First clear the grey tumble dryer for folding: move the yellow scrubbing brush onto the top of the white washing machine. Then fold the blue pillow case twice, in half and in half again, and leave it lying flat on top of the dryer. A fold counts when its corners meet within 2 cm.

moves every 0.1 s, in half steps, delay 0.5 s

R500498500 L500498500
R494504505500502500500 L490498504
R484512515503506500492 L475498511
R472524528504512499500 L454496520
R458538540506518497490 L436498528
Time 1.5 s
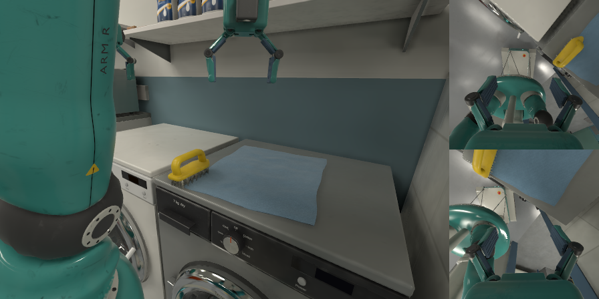C519 R508502350500600500600500500096e481455284 L425503392500600500600500500096e378464342

R448548552507522499500 L426498534
R442552558509526498491 L423498537
R442552558509526498500 L423498537
R442552558510526499492 L423498534
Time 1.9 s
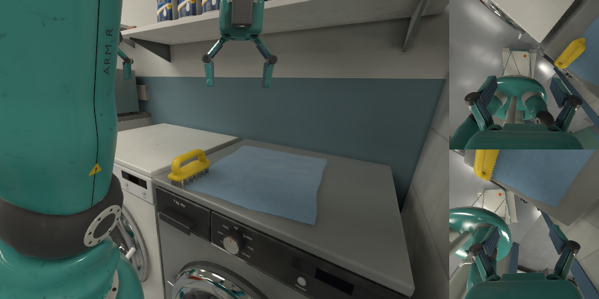C519 R506504352500600501600500498092e482455285 L423503394500600500600500500096e377464342

R442554561510526499500 L425496533
R442554561510526499493 L426496534
R443552556510526499500 L436498531
R446548554509524498496 L451498523
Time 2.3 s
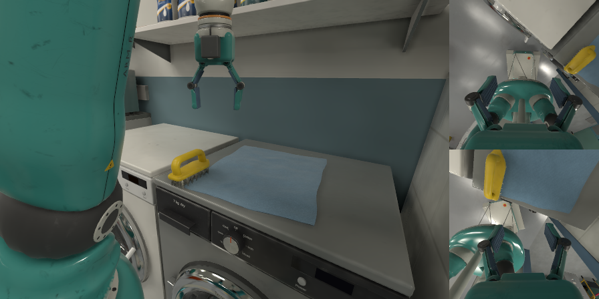C519 R494516364503600506598498479075e485455288 L405503402500600500600500500096e368463343

R457540544507518499500 L471498513
R469528531506514500500 L490498504
R485514516
R494504505
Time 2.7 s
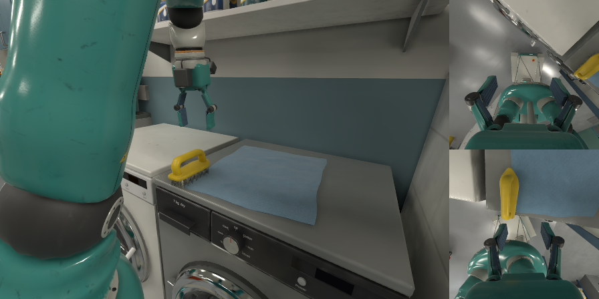C519 R482528377506599511592499460063e486455299 L389503409500600500600500500096e361464346

hold
hold
hold
R501498499500502500500
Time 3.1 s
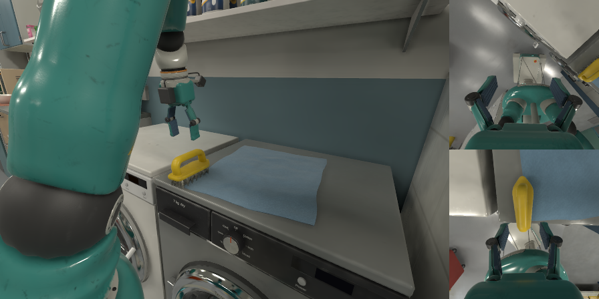C519 R473535385509599514586500449060e485455311 L384503412500600500600500500096e359466348

hold
L499496499
L500494497
hold
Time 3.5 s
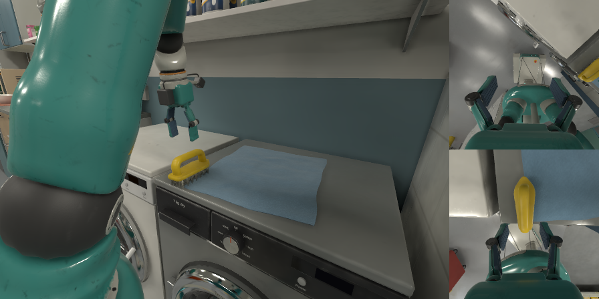C519 R473536386509599515586500449060e484456312 L384503412500600500600500500096e359466348

hold
hold
R501512501
R504528504
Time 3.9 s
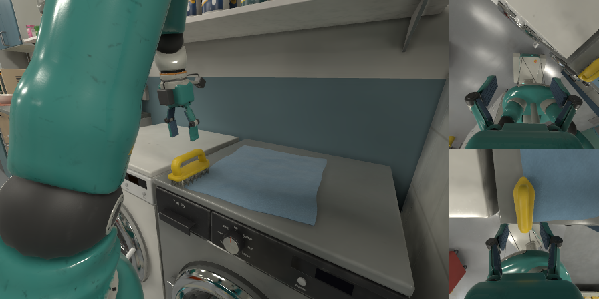C519 R473536386509599515585500448060e484456312 L384503412500600500600500500096e359466348

R507544507
R508554509500500500497
R507554507
R504546507
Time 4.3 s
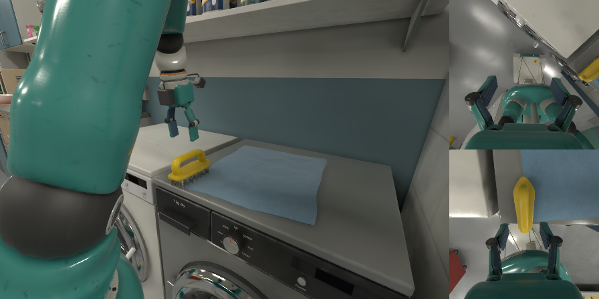C519 R473536386509599515586500448060e484456312 L384502412500600500600500500096e359466348

R503538506 L499498499
R504530504
R503514500
R501502499
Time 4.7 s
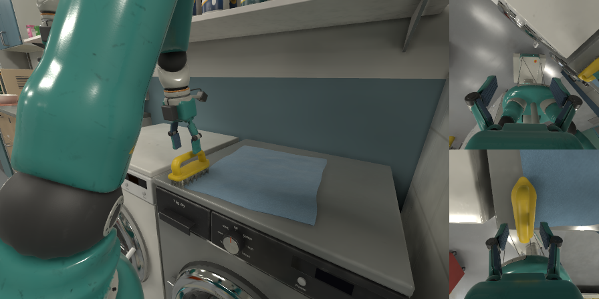C519 R474547388509599514586500448059e485457317 L384502412500600500600500500096e359466348

hold
R499498499501500499473
hold
hold
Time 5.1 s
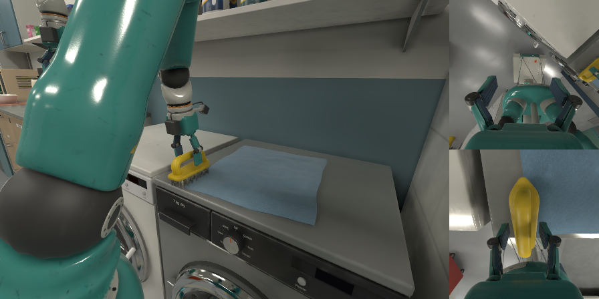C519 R475556390509599514586500448057e485458323 L384502412500600500600500500096e359466348

R500496500
hold
hold
R501498499500500500470
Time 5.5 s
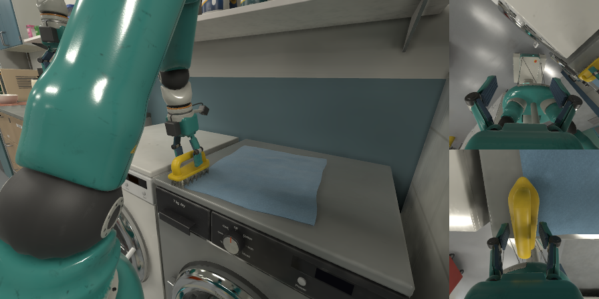C519 R475556389509598515586500448054e485458323 L384502412500600500600500500096e359466348

hold
hold
hold
hold
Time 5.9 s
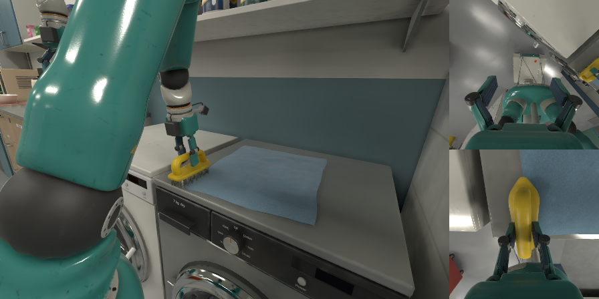C519 R475556389509598515586500448030e485458323 L384502412500600500600500500096e359466348

hold
hold
hold
R499494499
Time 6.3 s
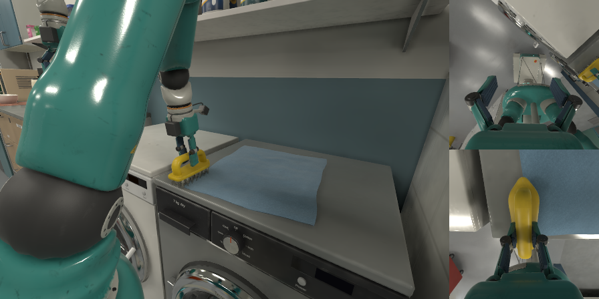C519 R475556389509598515586500448024e485458323 L384502412500600500600500500096e359466348

R499480499
R500464500
R500458500
R499458499
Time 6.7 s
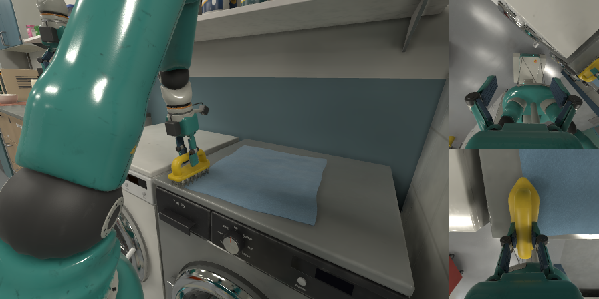C519 R475556389509598515586500448024e485458323 L384502412500600500600500500096e359466348

R499474499
R501490499
hold
hold
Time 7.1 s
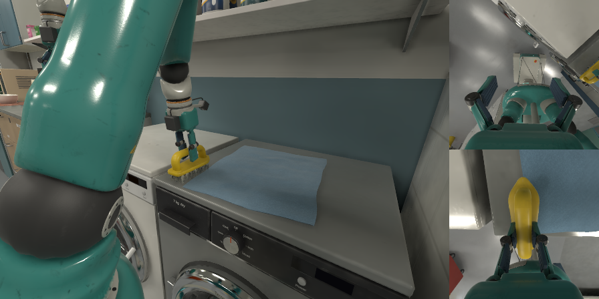C519 R475552389509598515586500448024e485458321 L384502412500600500600500500096e359466348

R499496499
hold
R493496507
R483498520
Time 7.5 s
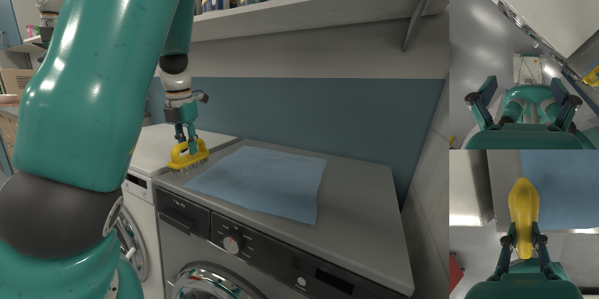C519 R475547389509598515586500448024e485457318 L384502412500600500600500500096e359466348

R468498539
R452498557
R440498570
R435498577501500501500
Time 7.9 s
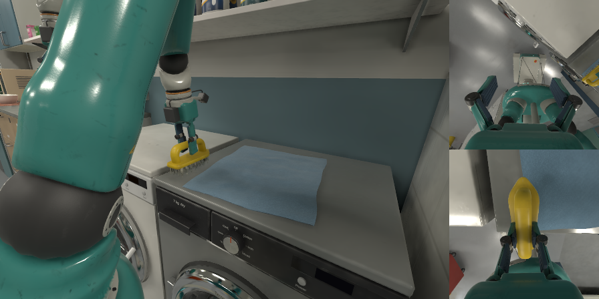C519 R475547389509598515586500448024e485457318 L384502412500600500600500500096e359466348

R432498580
R432498580
R432498580
R433496581
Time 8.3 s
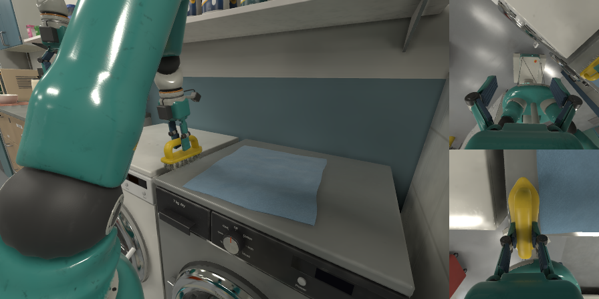C519 R467547400510599514585499448024e482459327 L384502412500600500600500500096e359465348

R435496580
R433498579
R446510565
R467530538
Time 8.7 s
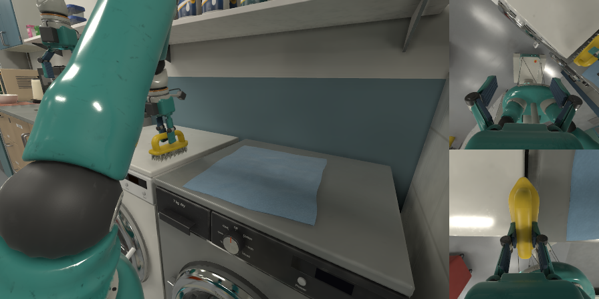C519 R452547417509599514585500448024e472464344 L384502412500600500600500500096e359465348

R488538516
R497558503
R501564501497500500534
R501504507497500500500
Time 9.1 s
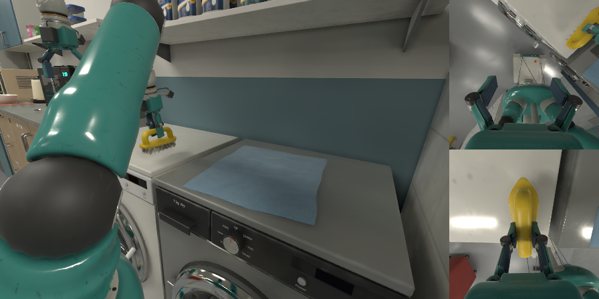C519 R437548435509599514586500448024e460475359 L384502412500600500600500500096e359465348

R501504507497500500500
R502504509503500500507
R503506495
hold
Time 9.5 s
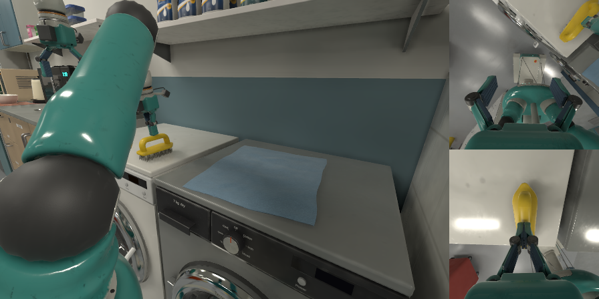C519 R434548438509598517585502448000e456479363 L384502410500600500600500500096e359465348

R501502501
hold
R503500497
R502496496500500500509
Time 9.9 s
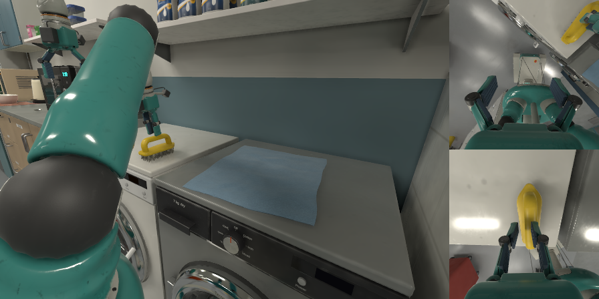C519 R434547439509598516585501448032e455480364 L384502411500600500600500500096e359466348

R500480494
R500460492500502500512
R504434480501508501500
R513424470500516503511
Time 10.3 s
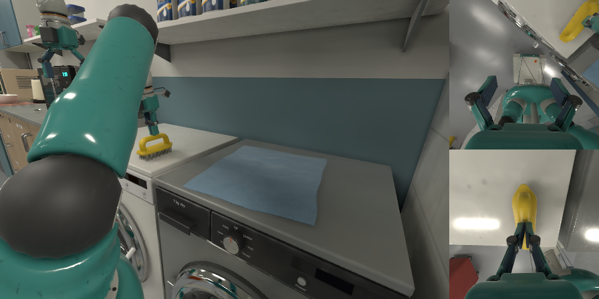C519 R434548439509598516585501448004e455480364 L384502412500600500600500500096e359466348

R532456458498536504500
R551496449498554507516
R560516447500562508500
R560516447500564508515
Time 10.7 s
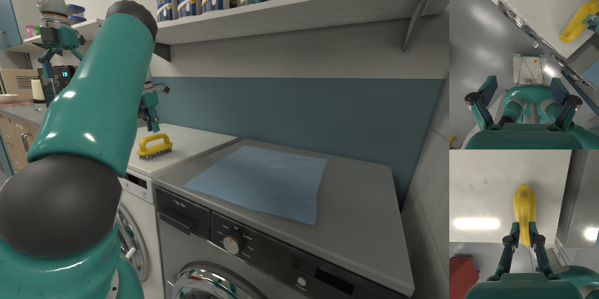C519 R434542438509598516585501447018e455479362 L384502412500600500600500500096e359466348

R558514448497564508500
R557514449497564508515
R557514449497564508500
R555514448498564510515
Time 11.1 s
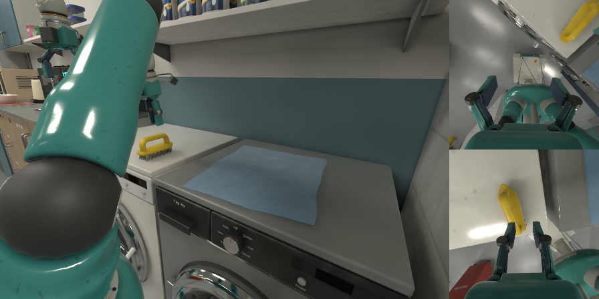C519 R442536429509599513565504424038e461471355 L384502412500600500600500500096e359466348

R557514446500564508500
R560516447498562507513
R567520440498554507500
R575522430497544505506
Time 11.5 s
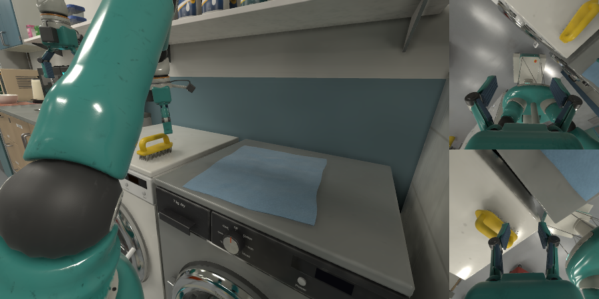C519 R455540418507599508521506402059e470466347 L384502412500600500600500500096e359466348

R578524425498532504500
R578526425500520503500
R578526425499510501500
R578526425
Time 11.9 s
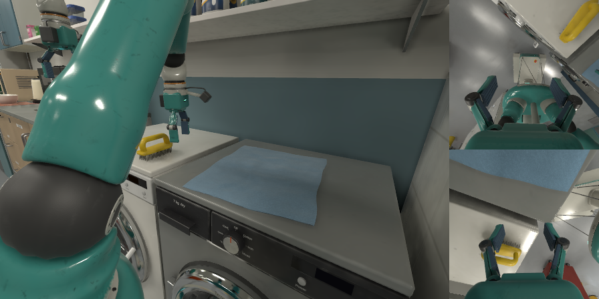C519 R468544406504600504474505404077e479463338 L384502412500600500600500500096e359466348

R576526426499502499500
R576526426
R575526428
R569524433
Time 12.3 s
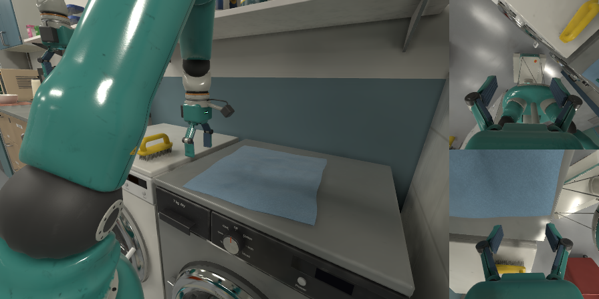C519 R485550390501600503454503411080e487460325 L384502412500600500600500500096e359466348

R554518446
R537512464
R519504483
hold
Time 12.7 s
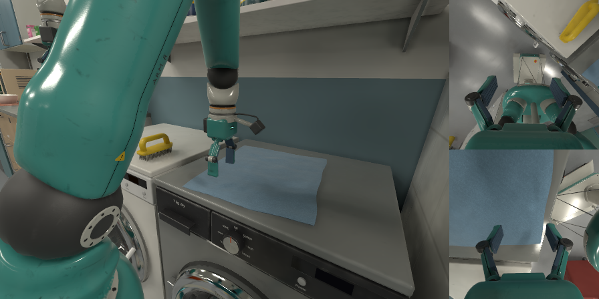C519 R501556374501600503452503412080e491458314 L384502412500600500600500500096e359466348

hold
hold
hold
hold
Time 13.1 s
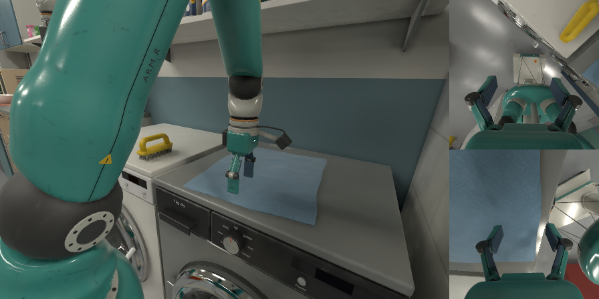C519 R511560364501600503453503412080e491458309 L384502411500600500600500500096e359466348

R500496500
hold
hold
hold
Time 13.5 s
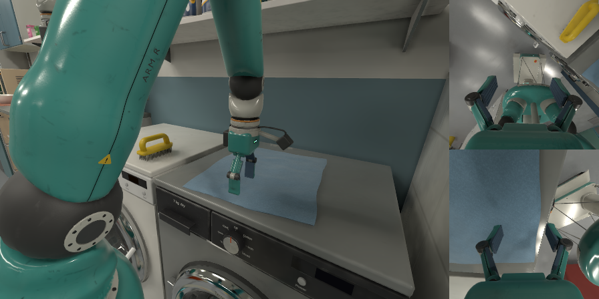C519 R512560363501600502453503412080e491458309 L384502412500600500600500500096e359466348

R499510499
R499522499
R499528499
R499528499
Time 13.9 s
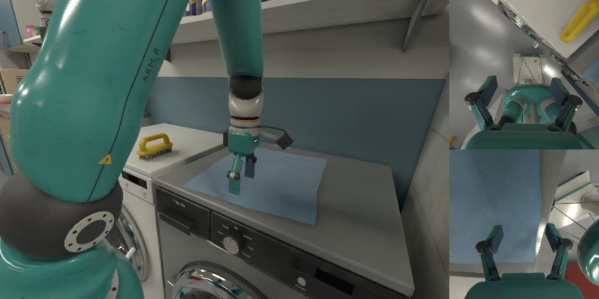C519 R512560363501600502453503412080e491458309 L384502412500600500600500500096e359466348

R500522497
R500518497
R499516499
R500512500
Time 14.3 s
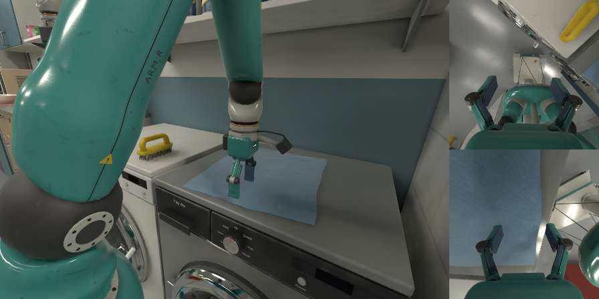C519 R512564363501600502453503412080e492458310 L384502412500600500600500500096e359466348

R500506500
hold
hold
R504496504500500500488
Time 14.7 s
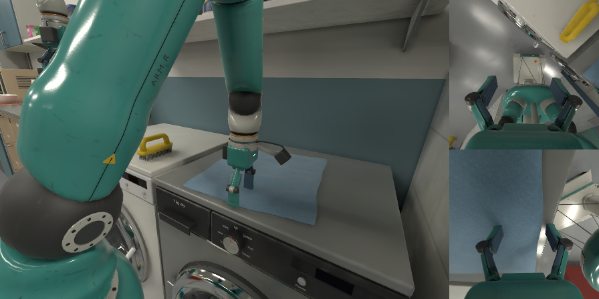C519 R512569363501600502453502412080e494460313 L384502412500600500600500500096e359466348

R505492509500500500477
R505490512
R505492512501498499466
R507492510
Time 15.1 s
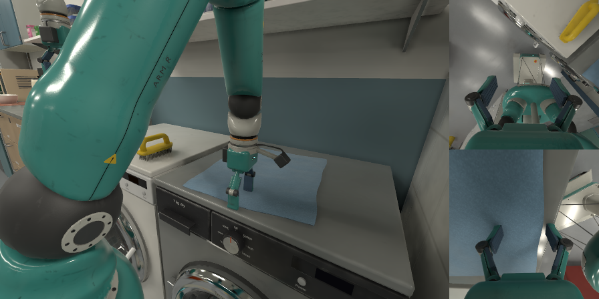C519 R512570363501600502453502412080e495460314 L384502411500600500600500500096e359465348

R507496510501500501470
R508498512
R508500512500500500486
R508500512
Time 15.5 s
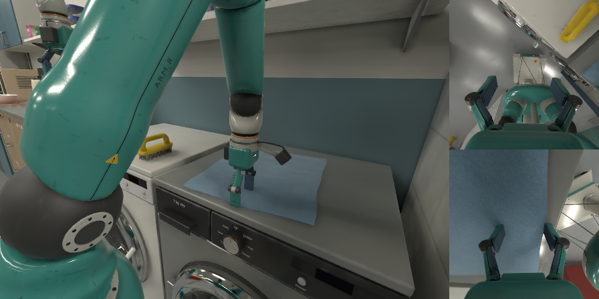C519 R513569365501600502453502412070e495461315 L384502412500600500600500500096e359466348

R508500512501500499482
R507502510
R505502512500500500491
R506502513500500500494
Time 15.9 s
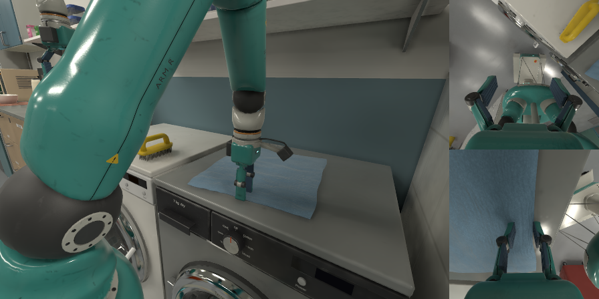C519 R514568367501600502453502412034e496461316 L384502411500600500600500500096e359465348

R508502512500500500495
hold
hold
hold
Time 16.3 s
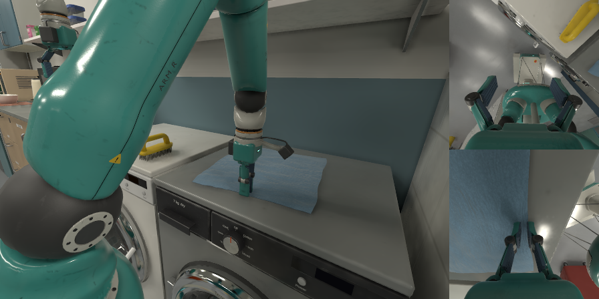C519 R515568370501600502453502412011e496462318 L384502411500600500600500500096e359466348

hold
hold
R501484501503500500507
R504468504501500499540
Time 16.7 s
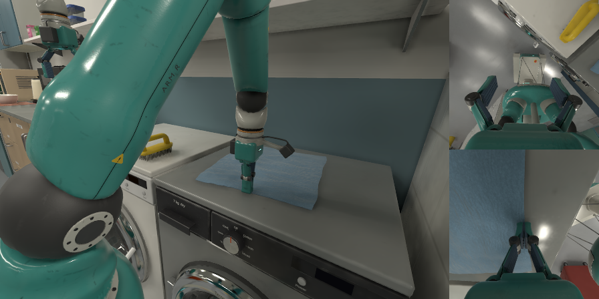C519 R516568372501600502453502412000e497463319 L384502411500600500600500500096e359466348

R509468516500500500540
R513476526499500501540
R517484531499500501540
R515490529500500500540
R509492516500500500540
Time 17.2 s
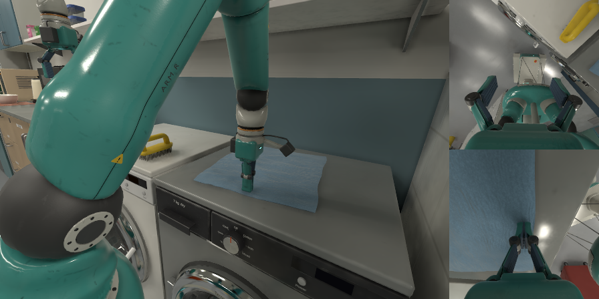C519 R517566372501600503453503412000e497463319 L384502412500600500600500500096e359466348

R503496503500500500534
hold
hold
hold
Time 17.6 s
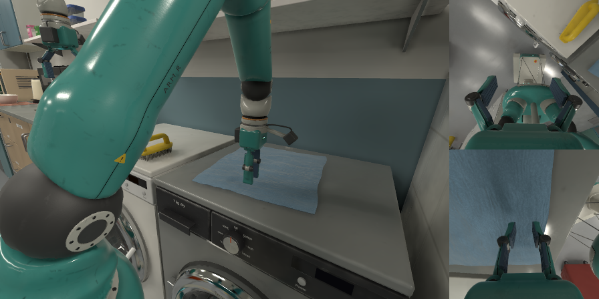C519 R520562378501600502453502412039e497463320 L384502412500600500600500500096e359466348

R495506488
R489514475
R489518472
R491520475
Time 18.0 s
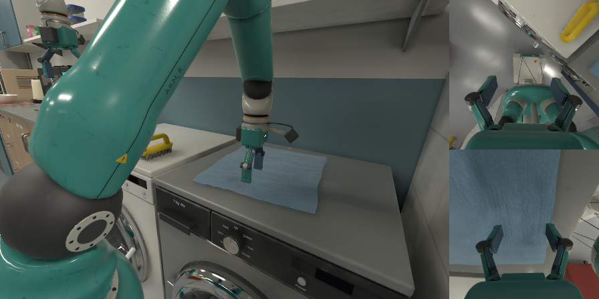C519 R520561379501600502453502412080e498464322 L384502412500600500600500500096e359466348

R495520486
R497520494
R499518499
R500516500500500500494
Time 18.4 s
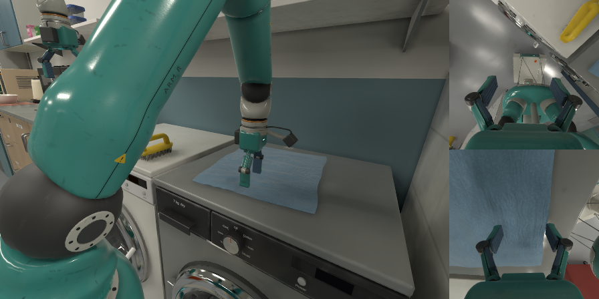C519 R519564376501600502453502412080e497463321 L384502412500600500600500500096e359466348

R501508501
R503500503500500500487
R504498507
R505500509500500500490
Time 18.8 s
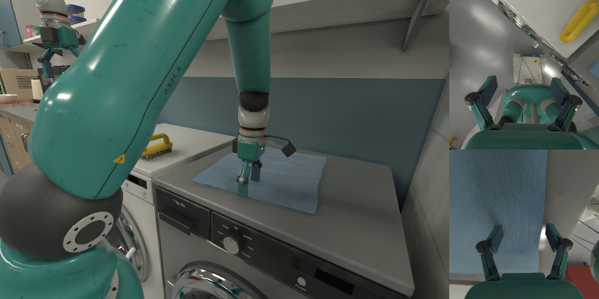C519 R518569374501600502453502412080e498464321 L384502412500600500600500500096e359466348

R505500509500500500490
R505500509501500499490
R504502507500500500490
R505502509500500500490
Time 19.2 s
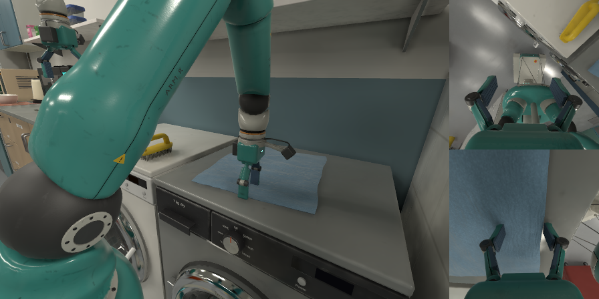C519 R518569374501600502453502412069e499464322 L384502411500600500600500500096e359465348

R504502507
R504502507500500500497
hold
R503500503
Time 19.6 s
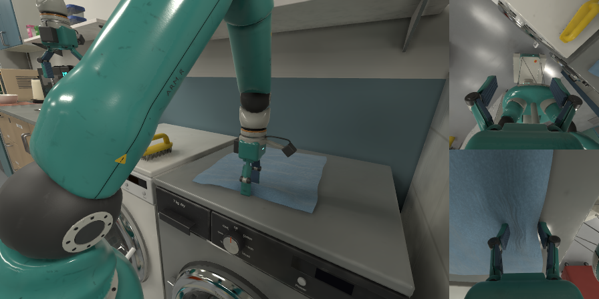C519 R519569376501600502453502412053e499465323 L384502411500600500600500500096e359466348

hold
hold
hold
R503500503500498500490
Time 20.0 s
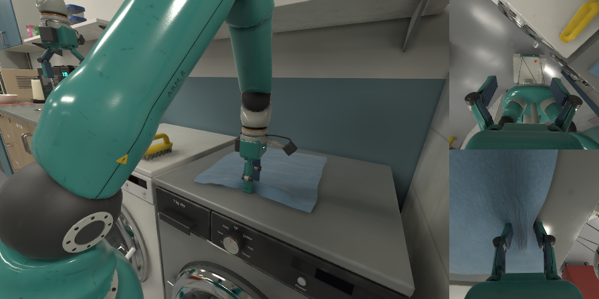C519 R520568377501600502453502412043e499465323 L384502411500600500600500500096e359466348

R505500509500498500490
R505498512500500500490
R505498512
R507500510500500500490
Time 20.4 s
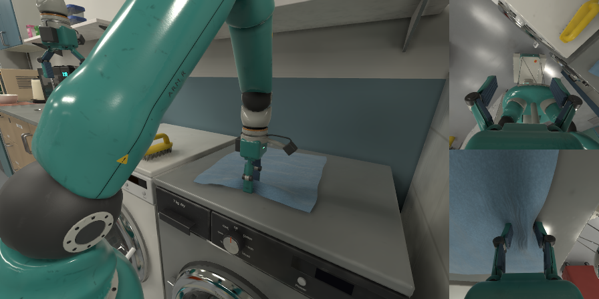C519 R520568377501600502453502412043e499465324 L384502411500600500600500500096e359466348

R507502510500500500490
R505502512499500501490
R505502512499500501490
R503504506500500500491
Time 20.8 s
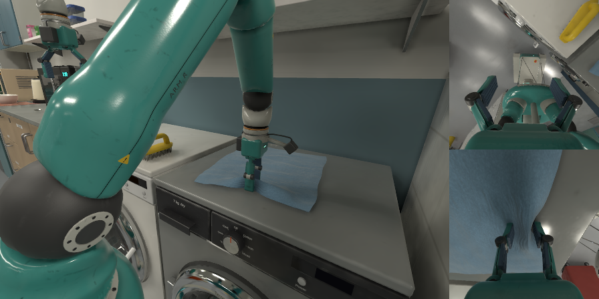C519 R521568379501600502453502412034e500466325 L384502412500600500600500500096e359466348

R501502501500500500493
R499502499499500501495
hold
hold
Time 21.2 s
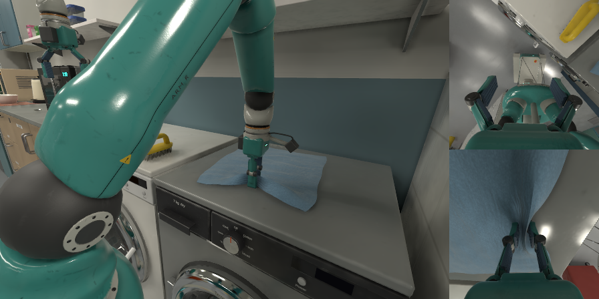C519 R522568382501600502453502412016e500467326 L384502411500600500600500500096e359466348

hold
hold
hold
R495492488499500501500
